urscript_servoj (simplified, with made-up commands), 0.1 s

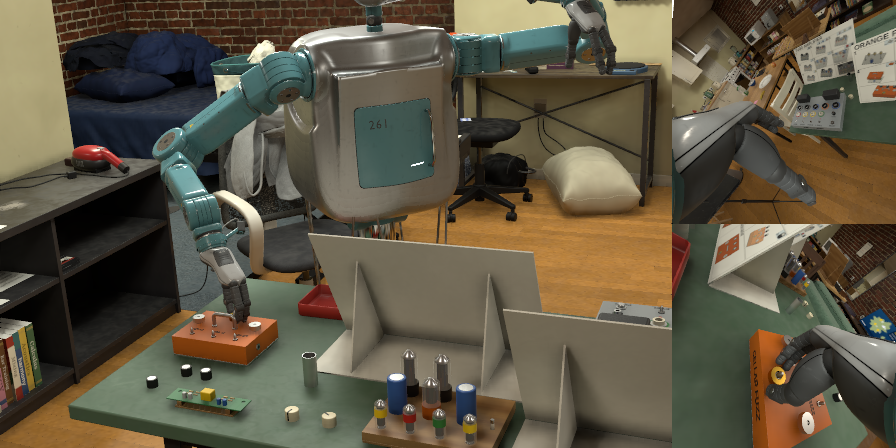R joints -39 46 26 111 56 -42 -8, 300 -474 60, 0 0 -100, 100 7 0, 33, tips 15 23 124, 23 71 125, 7 71 125. L joints 95 66 -47 119 82 -105 47, 415 315 493, 0 0 -100, -100 0 0, 96, tips 15 12 123, 21 -106 124, 4 -106 125. Torso joints 388. Base. Camera 1996 -953 807, -88 37 -31, 41 91 -6
right: servoj([-0.6839, 0.8071, 0.4496, 1.9322, 0.9856, -0.7416, -0.1374])
right: rq_move(167)
right: set_thumb([0.015, 0.023, 0.124])
right: set_index([0.023, 0.071, 0.125])
right: set_middle([0.007, 0.071, 0.125])
left: servoj([1.6635, 1.1518, -0.8232, 2.0780, 1.4369, -1.8290, 0.8166])
left: rq_move(0)
left: set_thumb([0.015, 0.012, 0.123])
left: set_index([0.021, -0.106, 0.124])
left: set_middle([0.004, -0.106, 0.125])
set_torso([0.388])
set_base([0.000, 0.000, 0.0000])

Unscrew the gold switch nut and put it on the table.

right: servoj([-0.6854, 0.8101, 0.4429, 1.9222, 0.9975, -0.7300, -0.1552])
right: rq_move(193)
right: set_thumb([0.015, 0.031, 0.124])
right: set_index([0.023, 0.066, 0.125])
right: set_middle([0.007, 0.066, 0.125])
left: servoj([1.6652, 1.1487, -0.8240, 2.0765, 1.4359, -1.8311, 0.8175])
set_base([0.000, 0.000, 0.0001])
